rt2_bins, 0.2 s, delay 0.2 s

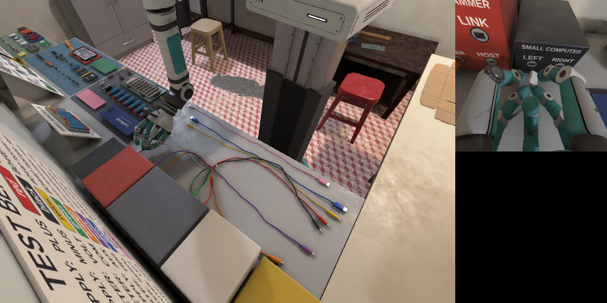R 604 -196 45, 85 5 -52, -33 -71 -62, 23, tips 0 -29 146, 28 -9 147, 5 7 147, 12 -17 93, -8 -3 147. Base. Camera 717 393 669, -40 -44 -80, -72 70 -3

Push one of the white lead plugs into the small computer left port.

0 129 128 128 107 121 140 220 128 128 128 128 128 128 128 128 128 128 128 128 128 128 128 128 128 128
